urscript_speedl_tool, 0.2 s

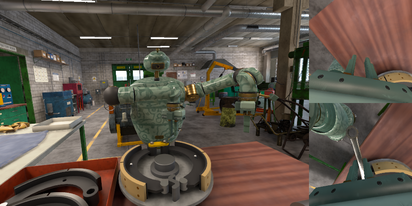R 87 254 699, -2 100 -2, 84 1 -54, 16. L 385 206 584, 0 100 1, -56 1 -83, 26. Base. Camera 358, -1 14 99, 100 4 0

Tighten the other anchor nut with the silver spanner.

speedl(in_tool([0.000, 0.000, 0.000, 0.00, 0.00, 0.00]), a=5) # right
rq_move(255) # right
speedl(in_tool([0.000, 0.000, 0.000, 0.00, 0.00, 0.00]), a=5) # left
rq_move(195) # left
set_base([0.000, 0.000, 0.00])
